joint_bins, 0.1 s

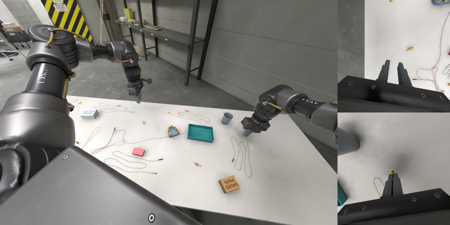R joints 94 11 -121 56 -66 19 -60, 653 -211 38, 0 0 -100, 31 -95 0, 2. L joints 115 49 -129 89 -70 17 54, 543 451 139, 0 0 -100, -96 -28 0, 22. Torso joints 726. Base. Head 26 46. Camera 124 35 603, 62 31 -72, 44 -90 0

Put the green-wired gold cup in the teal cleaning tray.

136 126 129 135 124 131 121 1 128 128 128 127 128 128 128 52 128 128 128 128 128 128
